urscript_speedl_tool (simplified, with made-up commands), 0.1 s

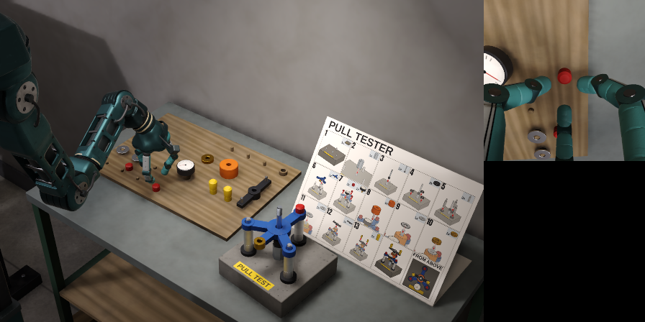R -245 1199 1519, 0 100 0, -95 0 -30, 35, tips 0 -26 152, 22 13 152, -22 13 153. Base. Camera 1271, -1 61 79, 100 1 0

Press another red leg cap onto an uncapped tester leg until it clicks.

speedl(in_tool([-0.001, 0.000, 0.077, 0.00, 0.00, 0.00]), a=5)
rq_move(196)
set_thumb([0.000, 0.000, 0.000])
set_index([0.000, 0.000, 0.000])
set_middle([0.000, 0.000, 0.000])
set_base([0.000, 0.000, 0.00])
